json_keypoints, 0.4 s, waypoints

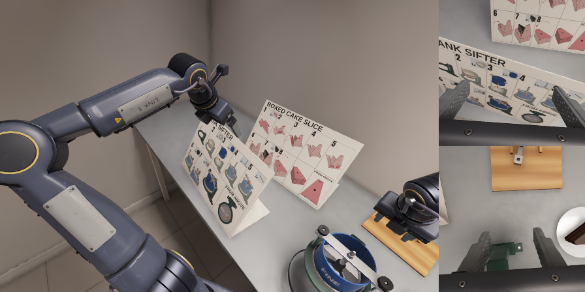R 517 -186 197, 30 -14 -94, -34 -94 3, 56. L 460 329 358, 49 -9 -87, -17 -98 0, 110. Base. Head 35 42. Camera 41 49 722, 61 43 -67, 57 -82 0
{"right": {"points": [480.6, -168.9, 309.8, 530.0, -150.2, 195.6, 504.4, -221.4, 197.9]}, "left": {"points": [401.3, 339.1, 461.5, 449.1, 264.8, 357.5, 471.7, 392.9, 357.7]}, "base": [0.0, 0.0, 0.000], "head": [0.612, 0.731]}

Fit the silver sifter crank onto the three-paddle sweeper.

{"right": {"points": [590.9, -221.8, 209.8, 658.5, -222.4, 103.7, 616.8, -285.5, 104.5]}, "left": {"points": [401.3, 339.1, 461.4, 449.1, 264.9, 357.4, 471.7, 392.9, 357.7]}, "base": [0.1, 0.1, 0.000]}
